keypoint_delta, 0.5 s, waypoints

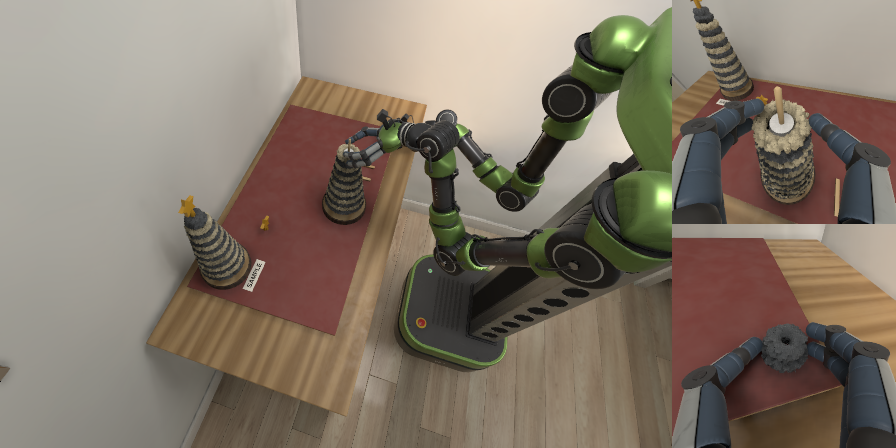R 216 923 957, -73 44 52, 51 -16 85, 46, tips 0 -32 146, 12 31 146, -12 31 147. L 59 666 623, -90 44 -1, 5 13 99, 52, tips 0 35 145, 12 -29 146, -12 -40 147. Base. Camera 1771, 3 86 50, 100 -3 0

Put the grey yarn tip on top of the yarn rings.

R485443481511497520491504484t500511498i500492499m500491498 L501505500501503513500499486t500509500i500489500m500492500 B500500500
